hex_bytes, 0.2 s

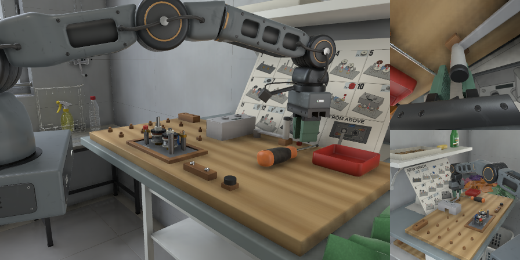R 257 174 665, 0 100 0, -16 0 99, 21. Camera 219, 0 24 97, 100 0 0

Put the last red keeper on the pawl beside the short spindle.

8057F5875800800800C59
